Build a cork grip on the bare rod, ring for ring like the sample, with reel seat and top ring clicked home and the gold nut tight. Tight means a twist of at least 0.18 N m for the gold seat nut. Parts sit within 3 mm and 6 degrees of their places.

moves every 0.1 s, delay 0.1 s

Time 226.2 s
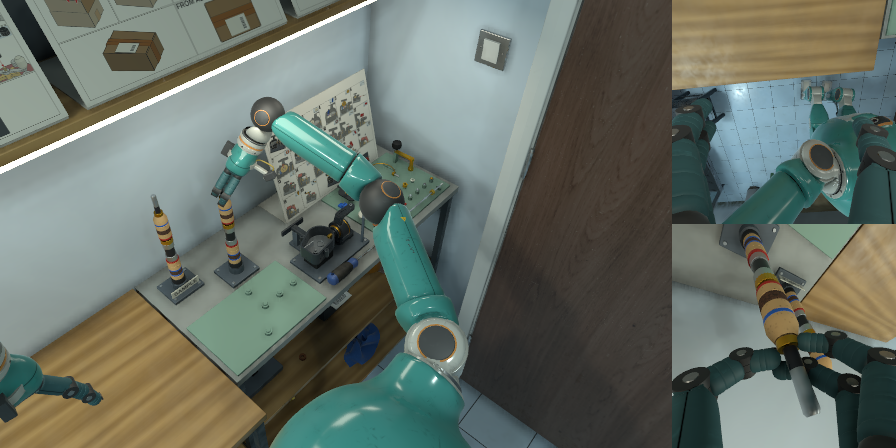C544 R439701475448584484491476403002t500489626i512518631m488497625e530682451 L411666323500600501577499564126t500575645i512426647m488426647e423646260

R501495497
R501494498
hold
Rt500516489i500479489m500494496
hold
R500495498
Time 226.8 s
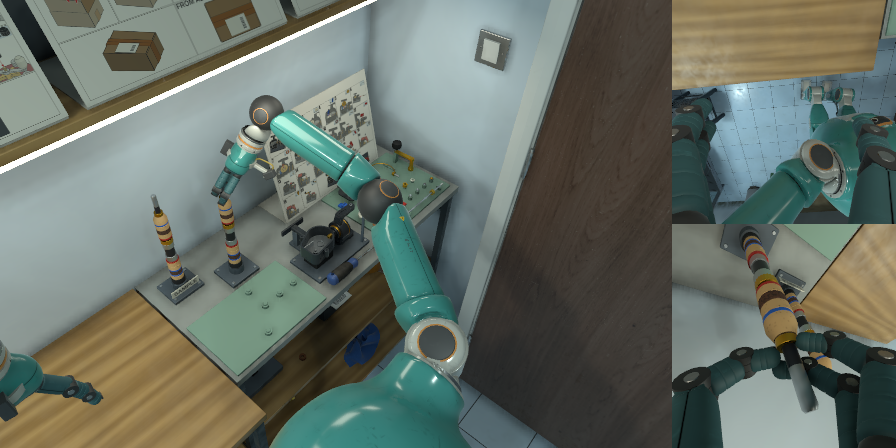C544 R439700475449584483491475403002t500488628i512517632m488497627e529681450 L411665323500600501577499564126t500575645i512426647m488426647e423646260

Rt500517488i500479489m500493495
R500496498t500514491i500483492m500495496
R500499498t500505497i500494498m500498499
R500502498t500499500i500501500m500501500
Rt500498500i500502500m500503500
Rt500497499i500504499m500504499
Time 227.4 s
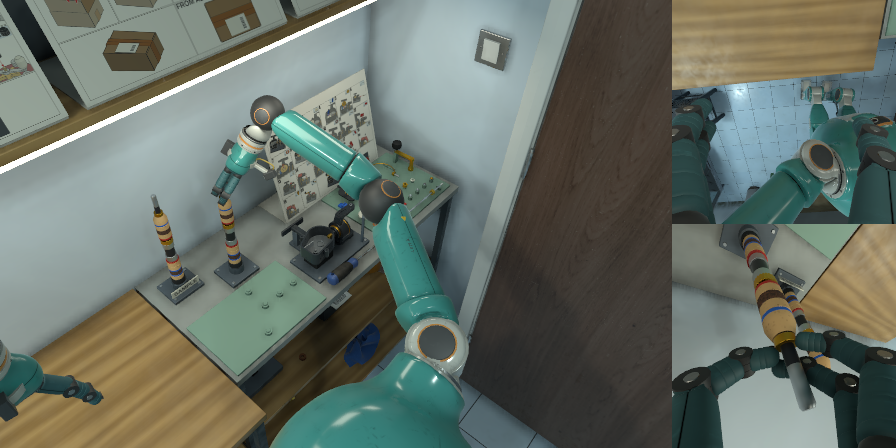C544 R439700475448584483491475403003t500487629i512518633m488497628e529681451 L411665323500600501577499564126t500575645i512426647m488426647e423646259

Rt500496499i500505499m500505499
Rt500488501i500511499m500524502
Rt500488502i500507499m500526502
R501501501t500493501i500502499m500526502
R506501501i500497499m500511502
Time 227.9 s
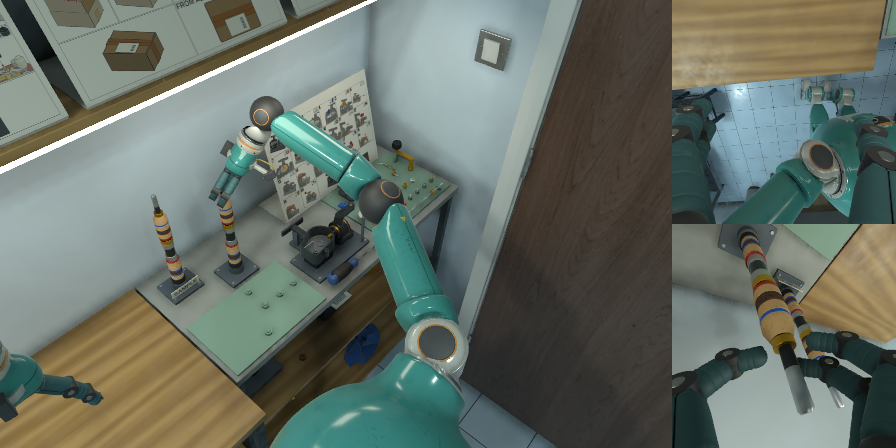C544 R439701474448584483491475403030t500476630i512527632m488518629e529682451 L411665323500600501577499564126t500575645i512426647m488426647e423646259

R513500502t500499500i500498499
R522499503t500491501i500507500m500507502
R531498504t500488506i500513507m500512508
R540496504t500489507m500511508e536499505
R545494505i500508506e540497502
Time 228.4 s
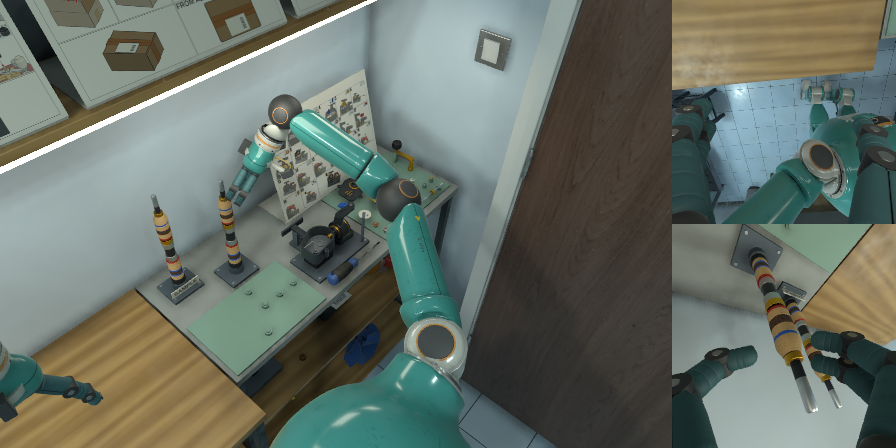C544 R451700476448584483491475403050t500466633i512533635m488534635e538683453 L411665323500600501577499564126t500575645i512426647m488426647e423646259

R543493505
R537495504
R527495503
R517497501
R508499501t500499500
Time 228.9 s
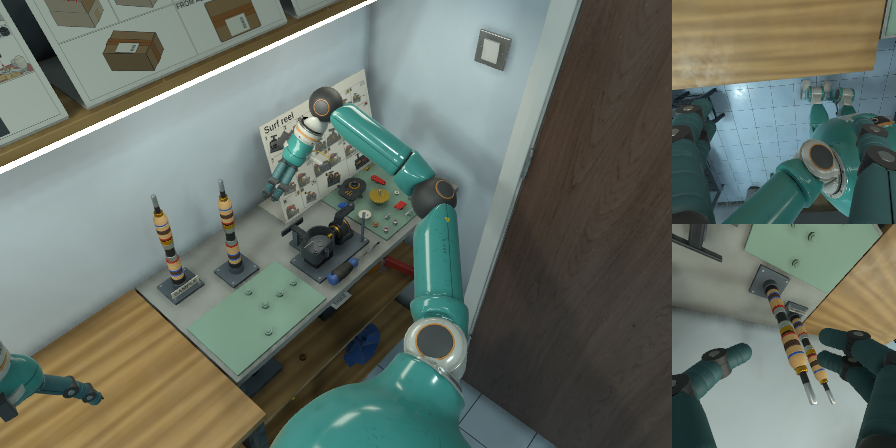C544 R470697479448584483491475403059t500462637i512538638m488538638e556682453 L411665323500600501577499564126t500575645i512426647m488426647e423646259

hold
hold
hold
hold
hold
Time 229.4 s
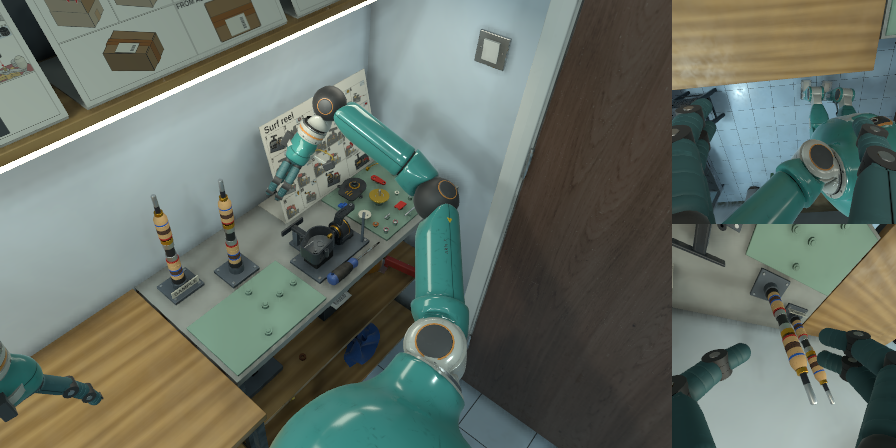C544 R471697479448584483491475403060t500461637i512538638m488538638e558682453 L411665323500600501577499564126t500575645i512426647m488426647e423646259

hold
hold
hold
hold
hold
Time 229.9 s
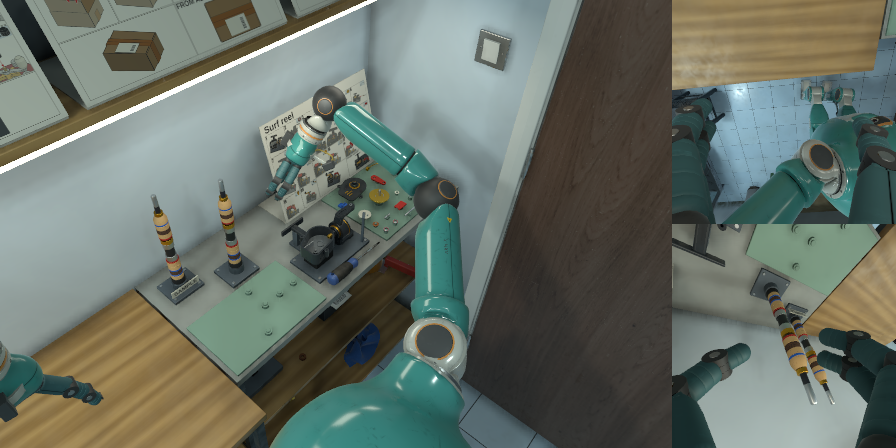C544 R471697479448584483491475403060t500461637i512538638m488538638e558682453 L411665323500600501577499564126t500575645i512426647m488426647e423646259

done
